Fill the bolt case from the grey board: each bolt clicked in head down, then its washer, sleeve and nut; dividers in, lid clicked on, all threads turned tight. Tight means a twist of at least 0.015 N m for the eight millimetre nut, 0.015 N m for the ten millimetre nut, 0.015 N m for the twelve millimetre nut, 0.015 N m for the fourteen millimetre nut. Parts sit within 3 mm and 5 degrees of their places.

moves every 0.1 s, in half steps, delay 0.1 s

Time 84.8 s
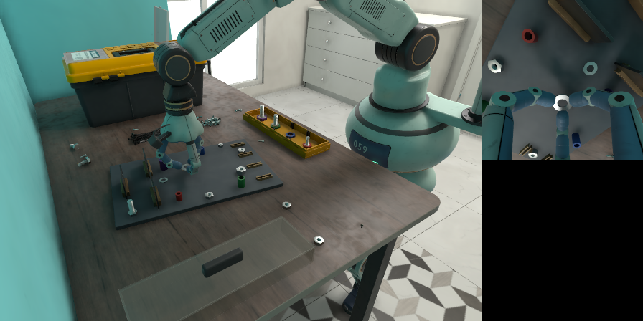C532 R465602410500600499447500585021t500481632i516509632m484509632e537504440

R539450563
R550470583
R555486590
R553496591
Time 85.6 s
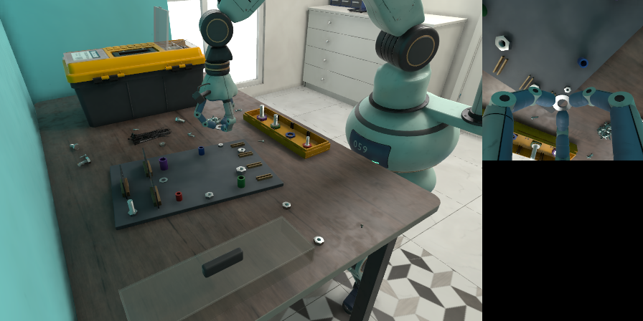C532 R486593444499600499447500585021t500481632i516509632m484509632e553478455

R555500590
R553500591500500500500
R553500591
R556500591
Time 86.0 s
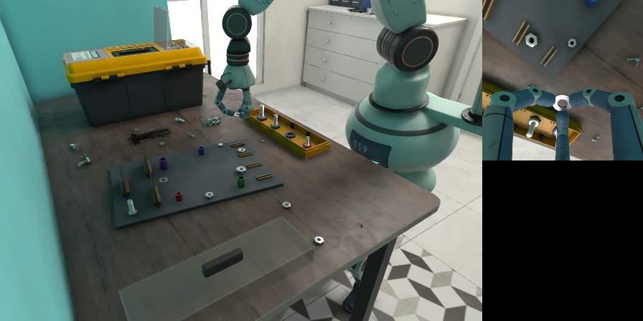C532 R498593464499600499447501585021t500481632i516509632m484509632e560471463

R553500589
R549502582
R546504576
R539508563
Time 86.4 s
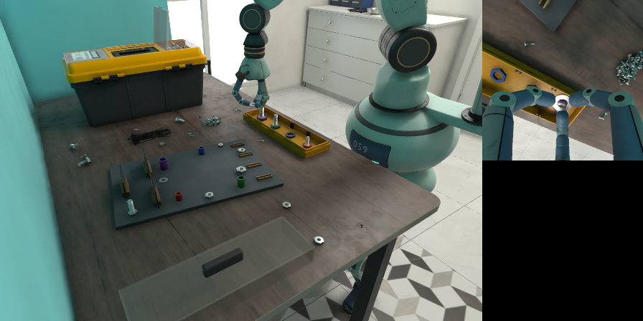C532 R510593484499600498447501585021t500481632i516509632m484509632e567466470

R530512549
R520516534
R511516520
R504510507
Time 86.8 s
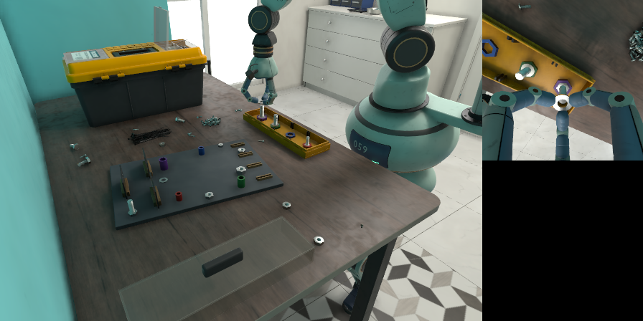C532 R515596493499600499447501585021t500481632i516509632m484509632e567466473

hold
hold
hold
R499504501
R497506500
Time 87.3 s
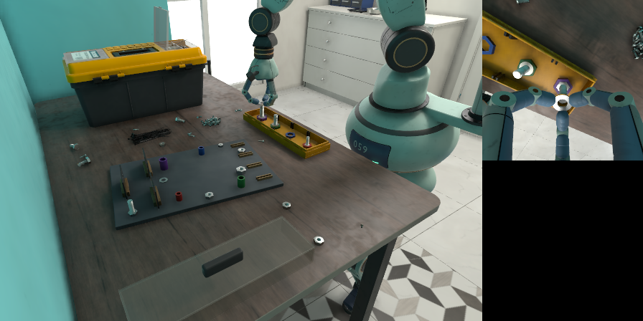C532 R515597493499600499447500585021t500481632i516509632m484509632e566467473

R499506499
R500506500
R500506500
R500508500
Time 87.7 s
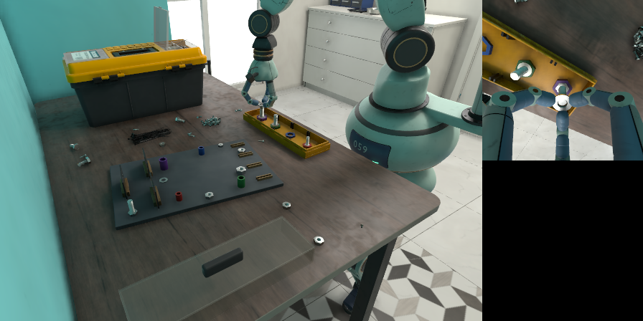C532 R515598493499600499447500585021t500481632i516509632m484509632e565467473

R500516500
R500522500
R500524500
R501524499
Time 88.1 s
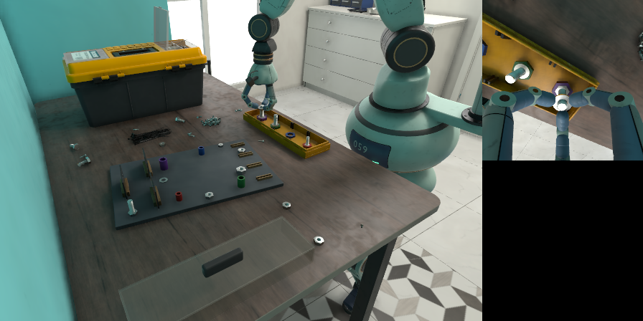C532 R515601493499600499447500585021t500481632i516509632m484509632e563469473

R500522500
R501520501
R500514500
hold
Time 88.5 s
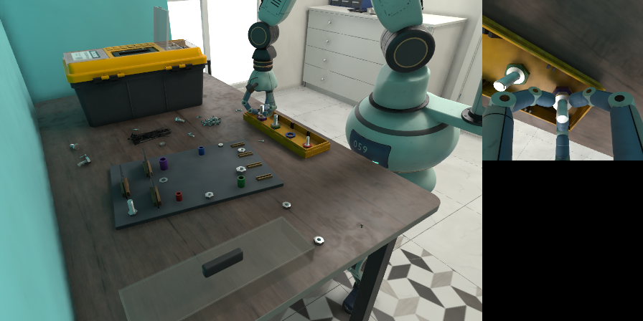C532 R515606493499600499447500585021t500481632i516509632m484509632e559471474

R500500500
hold
Rt500502499i497498498m504498498
Rt500501499i499499499m501499499
Rt500499500i501501500m499501500
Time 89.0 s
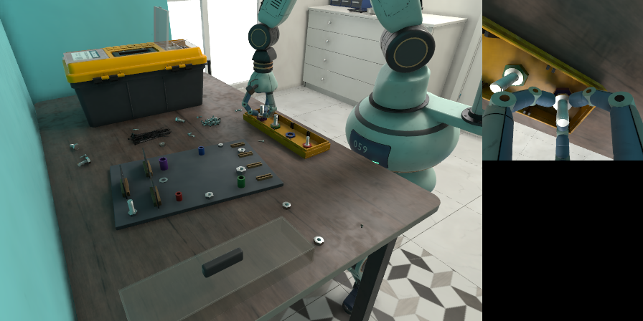C532 R515607493499600499447500585021t500480632i516509632m484509632e559471474

Rt500497500i503502500m497502500
Rt500494500i505503500m495503500
Rt500488502i514508505m486508505
Rt500485509i519511513m476514514
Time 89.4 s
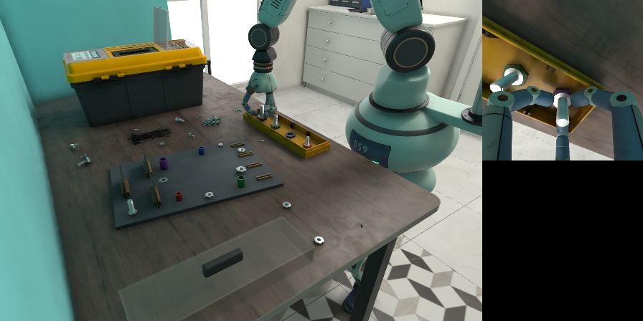C532 R515607493499600499447500585029t500476632i519511632m481511632e559471474

Rt500483513i518510513m474515515
Ri518510511m475514512
Ri521509508m473512507
Rt500497501i523509506m472513504
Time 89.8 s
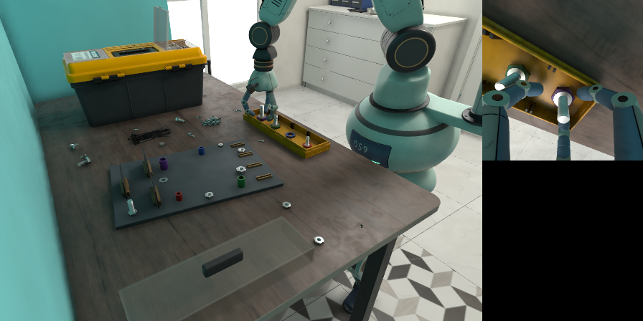C532 R515605492499600500447499585053t500459645i525517643m474518645e560470474

R500512503497500500500t500498499i526510504m470513502
Rt500499499i528510502m468513500
Ri530511501m466513499
R499512504t500500501i532511501m464513499
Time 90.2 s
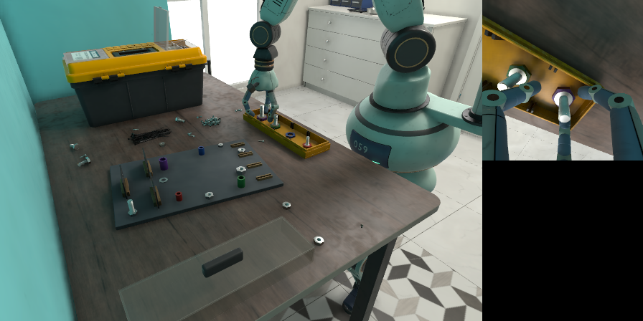C532 R515605492498600500447499585056t500457645i525519646m473520647e561470474

R497496506i535512500m463513498
R499476504i537512499m461514497
R501452499499506499500i536511498m463512496
R503430486499514499500i534509497m465510495
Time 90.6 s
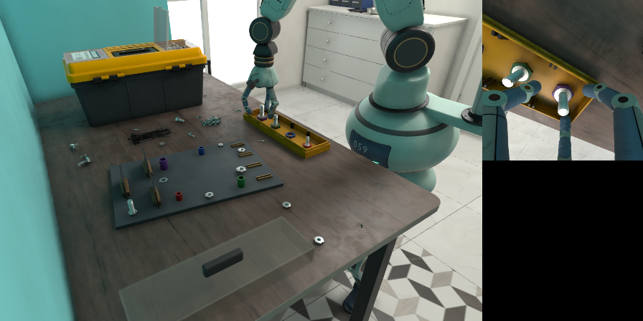C532 R515599492498600500448499586088t500457646i548527648m450529647e565467473

R517436452499518499500i502499498m496498498
R528458421500520500500i482493500m520491501
R533480404500522500500i478491501m525490502
R536492401499522499500i485494500m519493501
